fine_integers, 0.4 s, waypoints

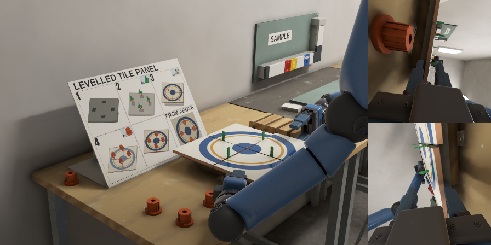R 403 -73 78, -1 98 -18, 0 -18 -98, 53. L 378 248 57, 50 -86 -8, 0 -9 100, 26. Base. Camera -206 1079 579, 64 -69 -34, -74 -68 0
40294,-7276,7834,-17548,-34,64,5293,37792,24763,5746,16173,3925,4375,2583,0,0,0

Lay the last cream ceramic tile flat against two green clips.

40244,-7012,7327,-17553,-39,59,5246,37781,24755,5755,16173,3923,4376,2621,9,3,-1
